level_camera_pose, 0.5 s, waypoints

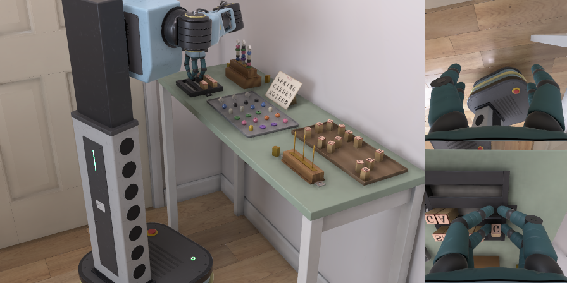R -81 771 2017, -3 100 -1, -45 0 89, 5, tips 19 -11 130, 19 10 129, -19 15 131, -19 -15 131. L -452 1162 1970, 0 100 0, 96 0 30, 112, tips 19 66 131, 19 -66 131, -19 -66 131, -19 66 131. Base. Camera 1626, -1 47 88, 100 1 0
R480693754497600499455500589005t500500500i500500500m500500500r500500500 L387791743500600500596500530112t500500500i500500500m500500500r500500500 B500500500

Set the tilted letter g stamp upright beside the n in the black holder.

R480689754497600499455500589013t500496502i500505503m500500501r500501501
